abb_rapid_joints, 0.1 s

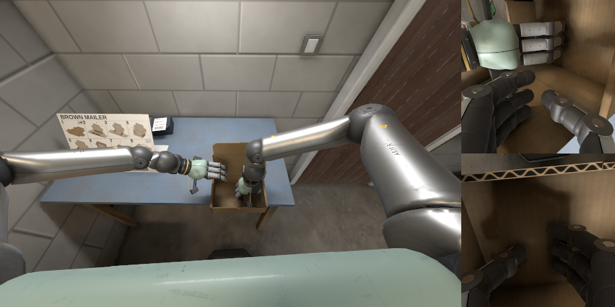R joints 84 25 -116 110 -63 -17 86, 414 -93 21, 4 2 -100, 5 100 2, 27, tips 0 -23 144, 23 21 146, 0 22 147, -23 21 147. L joints 81 50 -114 113 -15 11 48, 455 19 134, 5 -82 -57, 18 57 -80, 8, tips 0 13 145, 23 -12 147, 0 -12 146, -23 -14 147. Torso joints 786. Base. Head -3 52. Camera 126 -1 706, 62 -3 -79, -5 -100 0
T_ROB_R: MoveAbsJ [83.7,24.9,-115.8,110.2,-63.2,-17.2,85.6], vmax, fine, tool0;
T_ROB_R: g_MoveTo 26.6;
T_ROB_R: Set_thumb [0.0,-22.5,144.5];
T_ROB_R: Set_index [23.0,21.4,146.4];
T_ROB_R: Set_middle [0.0,21.7,147.0];
T_ROB_R: Set_ring [-23.0,21.4,146.8];
T_ROB_L: MoveAbsJ [80.6,50.4,-114.2,112.9,-14.7,10.8,47.7], vmax, fine, tool0;
T_ROB_L: g_MoveTo 7.7;
T_ROB_L: Set_thumb [0.0,13.0,144.9];
T_ROB_L: Set_index [23.0,-12.5,146.7];
T_ROB_L: Set_middle [0.0,-12.4,146.3];
T_ROB_L: Set_ring [-23.0,-14.0,147.1];
Set_torso [786.3];
Set_base [0.0,0.0,0.0];
Set_head [-3.1,51.9];

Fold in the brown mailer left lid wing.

T_ROB_R: MoveAbsJ [82.3,25.0,-117.0,109.4,-61.7,-19.3,84.5], vmax, fine, tool0;
T_ROB_R: g_MoveTo 32.2;
T_ROB_R: Set_thumb [0.0,-28.7,146.7];
T_ROB_R: Set_index [23.0,19.2,147.6];
T_ROB_R: Set_middle [0.0,21.6,147.0];
T_ROB_R: Set_ring [-23.0,21.7,146.7];
T_ROB_L: MoveAbsJ [80.7,48.8,-113.4,110.4,-15.2,11.9,48.5], vmax, fine, tool0;
T_ROB_L: g_MoveTo 8.1;
T_ROB_L: Set_thumb [0.0,13.4,145.0];
T_ROB_L: Set_index [23.0,-12.4,146.3];
T_ROB_L: Set_middle [0.0,-12.0,146.8];
T_ROB_L: Set_ring [-23.0,-18.0,148.7];
Set_torso [784.9];
Set_base [0.0,0.1,0.0];
Set_head [-3.2,51.8];
